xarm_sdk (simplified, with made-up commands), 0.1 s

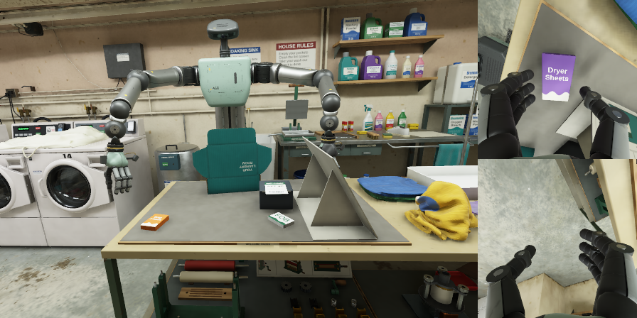R 680 -416 900, 14 -9 -99, 51 86 0, 71, tips 0 -45 145, 23 44 146, 0 44 146, -23 44 147. L 520 475 880, 0 -1 -100, 92 39 -1, 74, tips 0 47 145, 23 -45 147, 0 -45 146, -23 -45 146. Base. Camera 1566 136 1222, -97 -5 -24, -4 100 -4
right.set_servo_cartesian([680.3, -415.7, 899.7, -179.8, 9.5, 149.6])
right.set_gripper_position(482)
right.move_thumb(0.0, -45.5, 144.9)
right.move_index(23.0, 43.8, 146.4)
right.move_middle(0.0, 43.7, 146.5)
right.move_ring(-23.0, 44.1, 146.9)
left.set_servo_cartesian([519.6, 474.6, 879.8, -179.7, 0.4, 112.8])
left.set_gripper_position(501)
left.move_thumb(0.0, 46.6, 144.7)
left.move_index(23.0, -45.5, 146.7)
left.move_middle(0.0, -45.5, 146.3)
left.move_ring(-23.0, -44.9, 146.4)
base.move(0.0, 0.0, 0.0)

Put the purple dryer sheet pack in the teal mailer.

right.set_servo_cartesian([680.9, -415.2, 899.1, -179.7, 9.4, 149.6])
right.set_gripper_position(484)
right.move_thumb(0.0, -45.9, 144.9)
right.move_index(23.0, 43.8, 147.0)
right.move_middle(0.0, 43.6, 147.1)
right.move_ring(-23.0, 44.7, 146.2)
left.set_servo_cartesian([524.7, 466.2, 879.7, -179.6, 0.4, 111.8])
left.set_gripper_position(507)
left.move_thumb(0.0, 46.9, 144.7)
left.move_index(23.0, -46.1, 146.7)
left.move_middle(0.0, -46.7, 146.4)
left.move_ring(-23.0, -45.1, 146.4)
base.move(4.3, -1.1, 0.9)
